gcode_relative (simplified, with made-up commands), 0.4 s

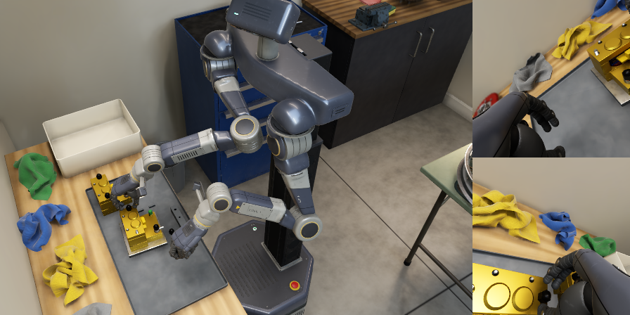R 518 -68 124, -1 0 -100, 89 -46 -1, 28, tips 15 25 124, 24 69 126, 6 69 125, -10 39 64, -21 39 59. L 416 189 122, 0 0 -100, -100 0 0, 28, tips 15 -25 124, 23 -68 126, 6 -68 126, -10 -40 66, -22 -39 60. Base. Camera 638 915 1272, -34 -62 -71, -88 48 0

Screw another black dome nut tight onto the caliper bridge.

T1 G91 G1 X-0.6 Y-0.5 Z-0.3 A0.1 B0.3 C28.7 S28.4
T1 M100 (ring) 0.1 0.3 1.1
T2 G91 G1 X0.0 Y0.0 Z0.0 A0.0 B0.0 C0.0 S28.2
